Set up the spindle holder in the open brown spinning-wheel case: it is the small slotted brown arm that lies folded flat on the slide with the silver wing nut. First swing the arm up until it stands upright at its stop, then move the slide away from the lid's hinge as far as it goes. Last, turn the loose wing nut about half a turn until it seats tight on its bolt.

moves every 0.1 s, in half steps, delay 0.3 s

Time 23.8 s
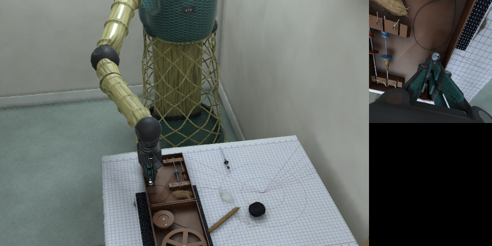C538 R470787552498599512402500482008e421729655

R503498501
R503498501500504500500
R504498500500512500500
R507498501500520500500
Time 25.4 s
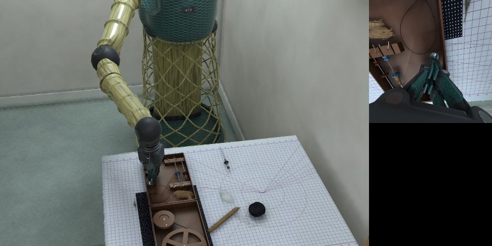C538 R473787552504599512405500530002e421729655

R500500500
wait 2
R500500500500502500510
R500498500500502500503
R500494500
R501486502
R501472502
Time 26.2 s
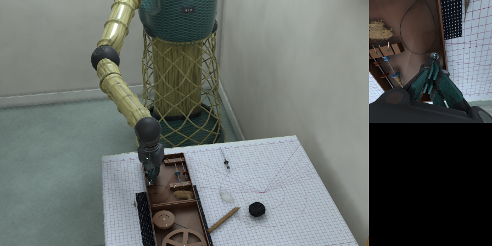C538 R473787552504599512405500531010e421729655

R500460500
R499456498491500500500
R500460496477500499500
R499462494467502498500
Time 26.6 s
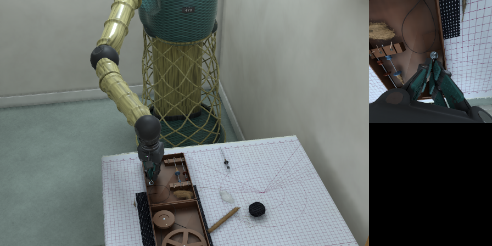C538 R473783552504599512405500531008e420727654

R500462491462502498500
R503464489462502498540
R504464486465502499540
R503466480465502499540e462512519
